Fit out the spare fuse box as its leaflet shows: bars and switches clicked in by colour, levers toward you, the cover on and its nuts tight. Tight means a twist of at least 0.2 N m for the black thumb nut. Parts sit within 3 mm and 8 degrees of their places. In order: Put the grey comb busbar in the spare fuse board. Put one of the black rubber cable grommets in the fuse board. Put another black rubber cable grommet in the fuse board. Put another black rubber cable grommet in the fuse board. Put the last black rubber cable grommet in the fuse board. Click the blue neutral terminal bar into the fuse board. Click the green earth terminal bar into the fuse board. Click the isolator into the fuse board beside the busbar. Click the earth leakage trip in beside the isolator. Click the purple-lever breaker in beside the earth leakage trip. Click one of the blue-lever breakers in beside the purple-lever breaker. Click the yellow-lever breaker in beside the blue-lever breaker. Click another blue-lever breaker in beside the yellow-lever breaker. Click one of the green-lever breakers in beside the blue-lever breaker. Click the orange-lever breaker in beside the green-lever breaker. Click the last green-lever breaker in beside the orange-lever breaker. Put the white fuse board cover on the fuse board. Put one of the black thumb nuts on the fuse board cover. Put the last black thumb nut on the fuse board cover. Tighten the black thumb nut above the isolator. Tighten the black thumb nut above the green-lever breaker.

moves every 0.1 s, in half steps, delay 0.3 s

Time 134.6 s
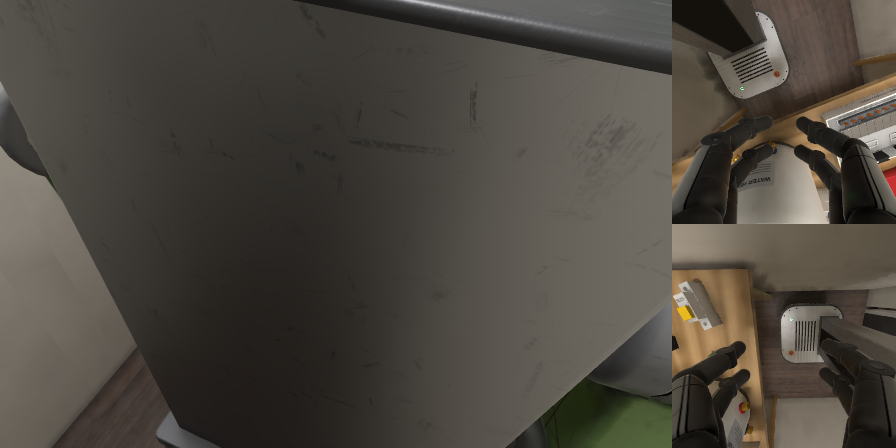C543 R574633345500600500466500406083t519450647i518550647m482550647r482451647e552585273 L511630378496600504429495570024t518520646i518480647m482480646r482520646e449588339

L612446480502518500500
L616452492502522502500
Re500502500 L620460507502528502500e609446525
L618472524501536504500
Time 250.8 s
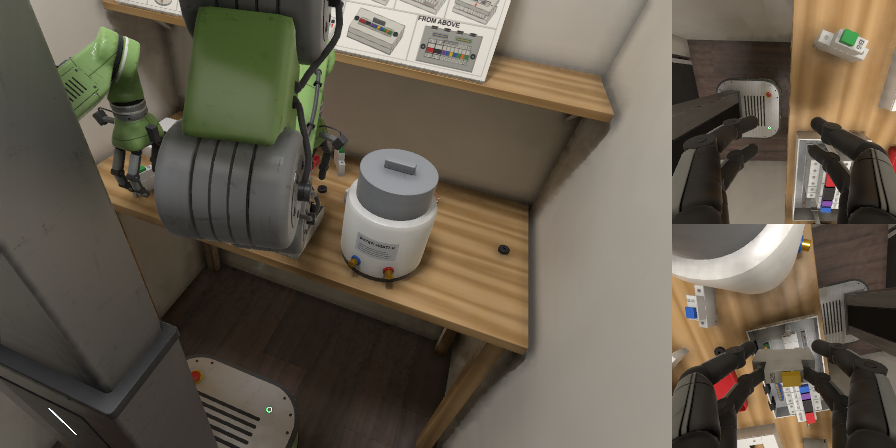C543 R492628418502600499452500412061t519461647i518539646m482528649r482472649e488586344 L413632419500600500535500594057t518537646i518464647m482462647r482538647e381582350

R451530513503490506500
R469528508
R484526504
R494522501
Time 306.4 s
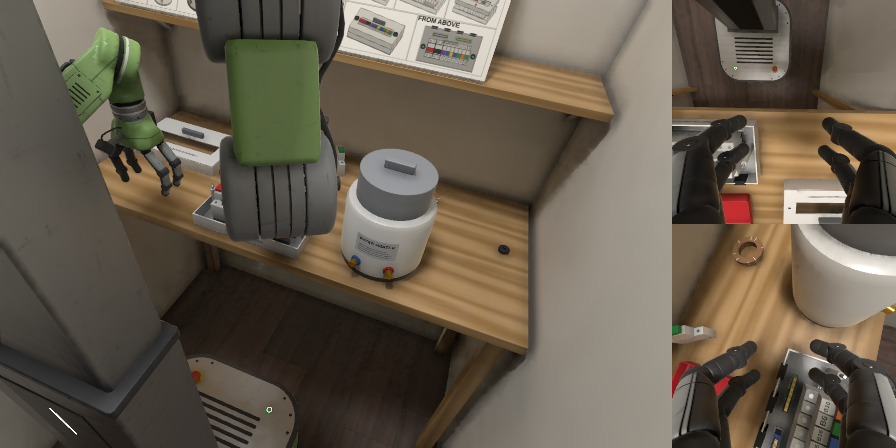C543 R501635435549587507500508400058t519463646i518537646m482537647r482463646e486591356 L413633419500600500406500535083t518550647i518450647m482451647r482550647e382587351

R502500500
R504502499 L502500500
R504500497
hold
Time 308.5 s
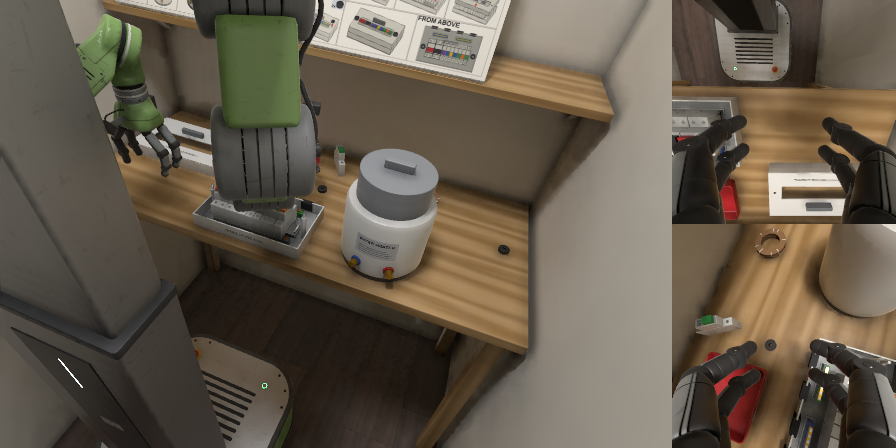C543 R496635451548587508499510400058t519463646i518537646m482537647r482463646e480591373 L408632435500600501406499535083t518550647i518450647m482451647r482550647e376588369

hold
R510506515501498496500
R518518544503496490500
R529528575502494484500
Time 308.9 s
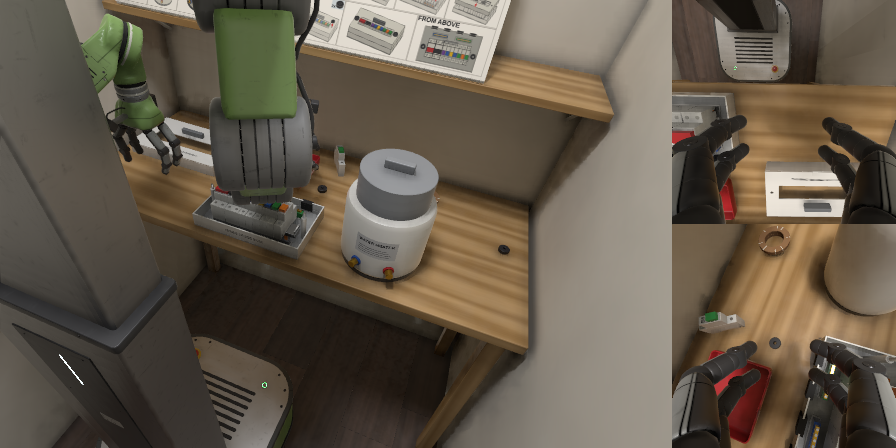C543 R495635453549587507499509400058t519463646i518537646m482537647r482463646e480591374 L407633438500600500406500535083t518550647i518450647m482451647r482550647e376588369

R537536592501492480500
R544534601501490480500
R548526598502490484500
R550512584499490490500
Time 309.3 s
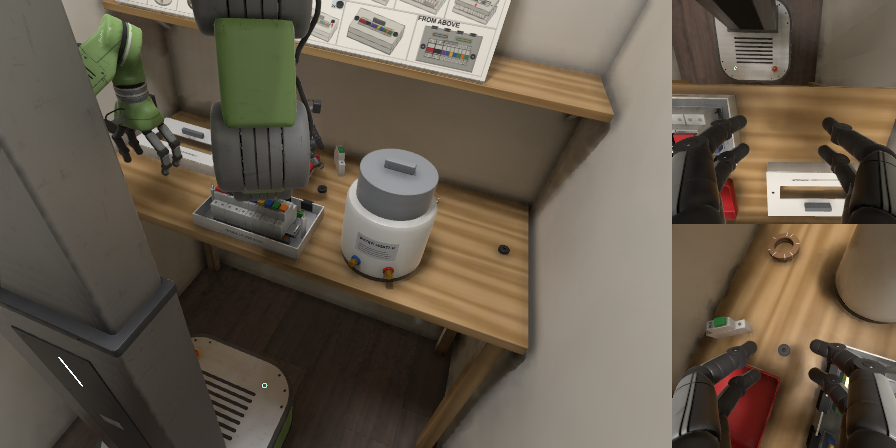C543 R500640463556583509503509400058t519463646i518537646m482537647r482463646e478593385 L407633437500600501406500535083t518550647i518450647m482451647r482550647e375588369

R550502568495490497500
R548498552492490503500
R542496541493492505500
R532502528495492505500
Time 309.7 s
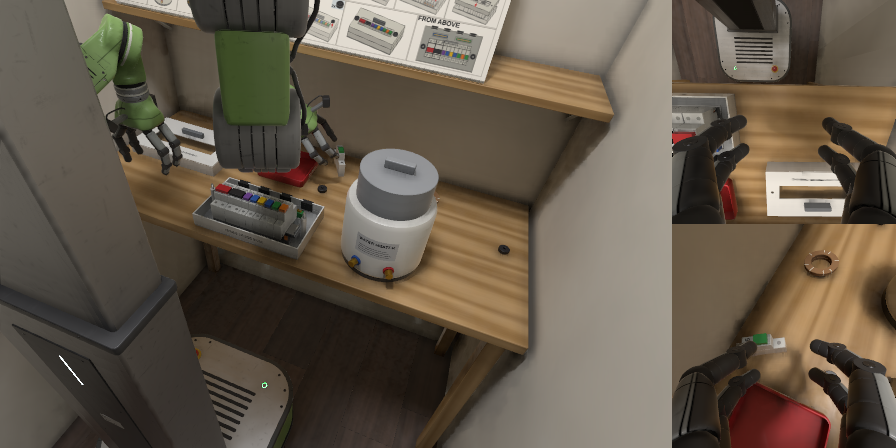C543 R510644483563577511510506401058t519463646i518537646m482537647r482463646e479590401 L407633437500600500406500535083t518550647i518450647m482451647r482550647e375588369

R521508517497494505500
R511510509
hold
R502502498500500500500
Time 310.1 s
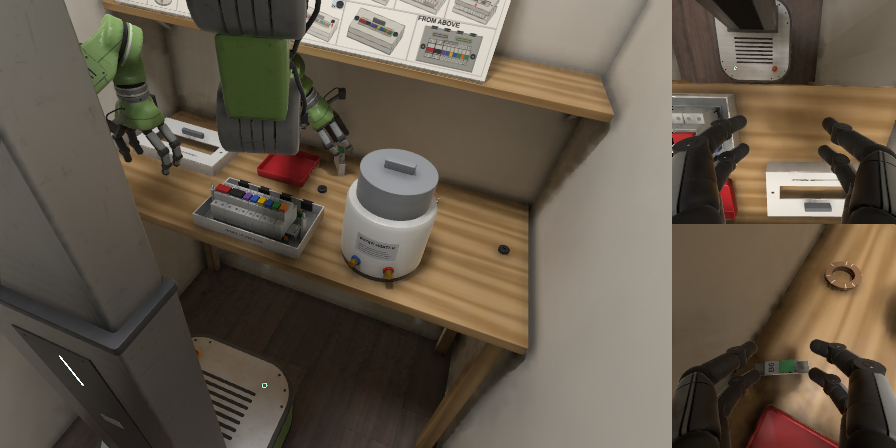C543 R518645491560579510515501401058t519463646i518537646m482537647r482463646e481587408 L407633437500600500406500535083t518550647i518450647m482451647r482550647e375588369

hold
hold
hold
hold
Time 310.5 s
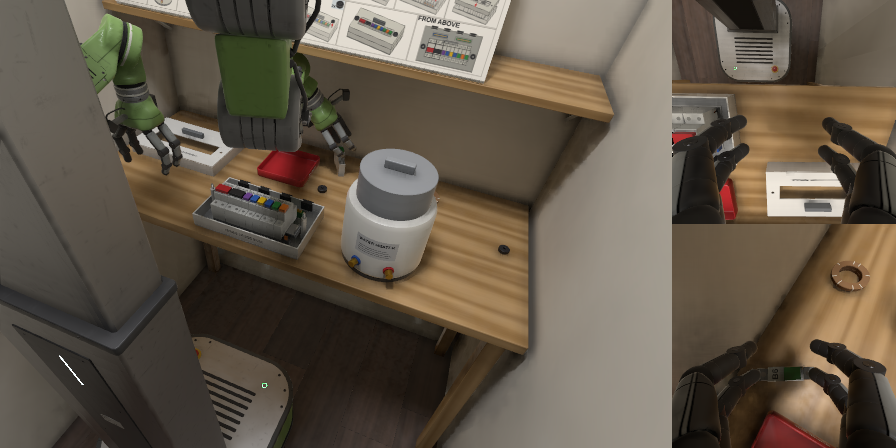C543 R519646491560580509515500401058t519463646i518537646m482537647r482463646e482587409 L407633437500600500406500535083t518550647i518450647m482451647r482550647e375587369

R500498500
R498496500
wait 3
R501510496500498500500
R501520496
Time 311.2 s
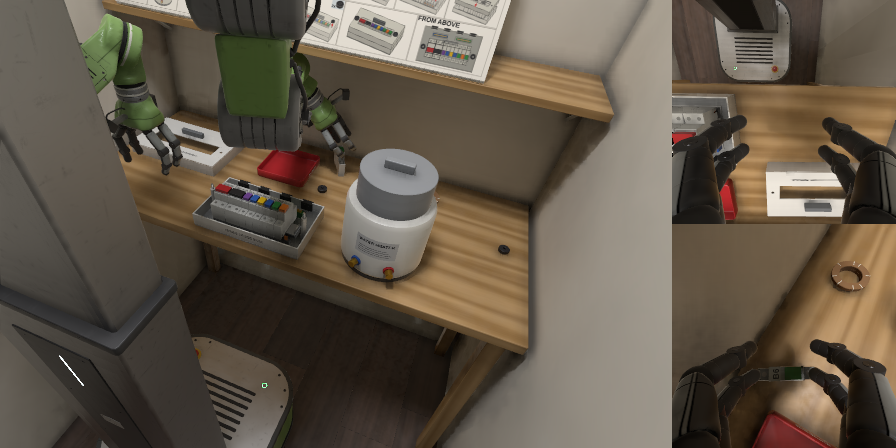C543 R519646492560580510515500401058t519463646i518537646m482537647r482463646e482587409 L407633437500600500406500535083t518550647i518450647m482451647r482550647e375588369

R501520496
R500510498
hold
hold
hold
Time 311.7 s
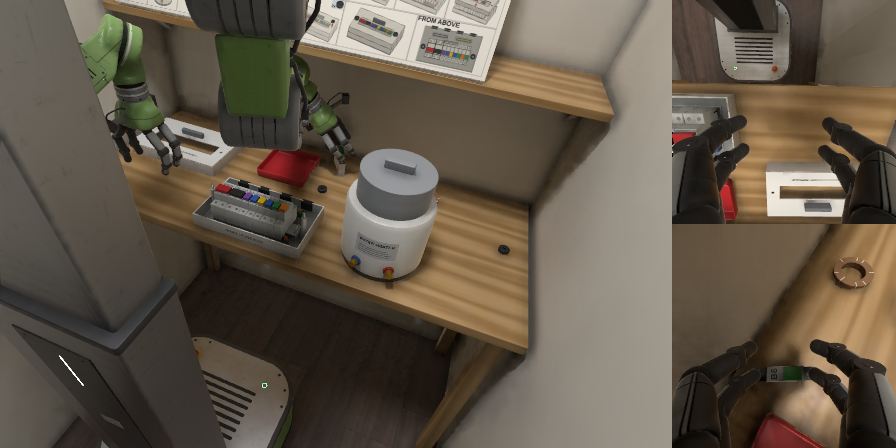C543 R519649491559580510516500401058t519463646i518537646m482537647r482463646e482588409 L407633437500600500406500535083t518550647i518450647m482451647r482550647e375588369

Rm500487501r500512501
hold
Rm500487500r500513500
Rm500486498r500513499
Rm500484497r500514498
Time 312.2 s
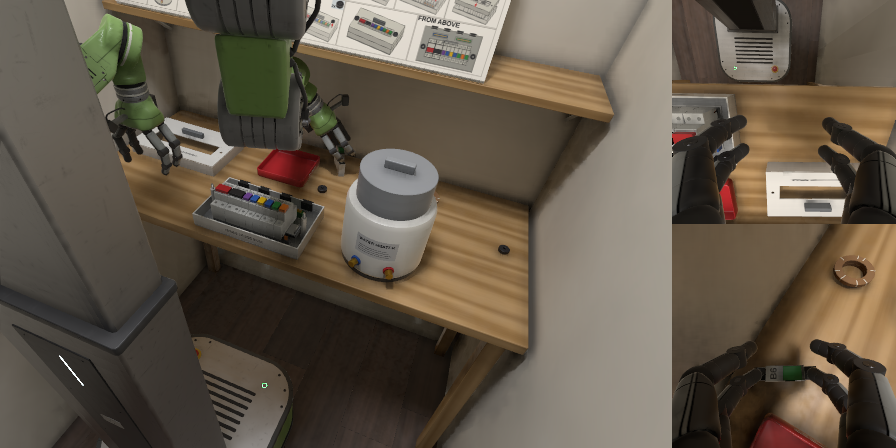C543 R519649491559580510516500401058t519463646i518537646m482530648r482470647e482588409 L407633437500600500406500535083t518550647i518450647m482451647r482550647e375588369

hold
Rr500514498
Rm500485497
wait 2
R499486494
R498474488500500498500
R493470477499502496500
